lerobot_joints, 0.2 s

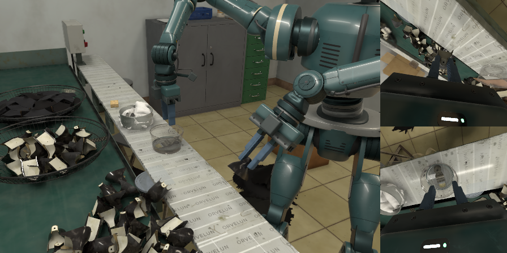R joints 10 118 -44 115 -70 53 -139, 272 -497 863, -3 4 -100, 61 79 1, 41. L joints 103 -2 -113 92 -113 42 -86, 465 -172 901, 41 -46 -79, 37 87 -32, 19. Torso joints 342. Camera 1084 -10 1278, -81 -41 -42, -45 89 1
{"right_j1.pos": 10.0, "right_j2.pos": 118.5, "right_j3.pos": -43.5, "right_j4.pos": 115.1, "right_j5.pos": -70.4, "right_j6.pos": 53.0, "right_j7.pos": -138.5, "right_grip.pos": 38, "left_j1.pos": 103.0, "left_j2.pos": -1.8, "left_j3.pos": -113.0, "left_j4.pos": 91.9, "left_j5.pos": -113.0, "left_j6.pos": 41.6, "left_j7.pos": -86.5, "left_grip.pos": 17, "t1.pos": 342.4}

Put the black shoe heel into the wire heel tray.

{"right_j1.pos": 3.7, "right_j2.pos": 117.2, "right_j3.pos": -30.8, "right_j4.pos": 116.1, "right_j5.pos": -69.7, "right_j6.pos": 57.1, "right_j7.pos": -125.4, "right_grip.pos": 56, "left_j1.pos": 102.6, "left_j2.pos": -3.3, "left_j3.pos": -113.3, "left_j4.pos": 97.0, "left_j5.pos": -126.4, "left_j6.pos": 41.3, "left_j7.pos": -79.9, "left_grip.pos": 0, "t1.pos": 341.9}
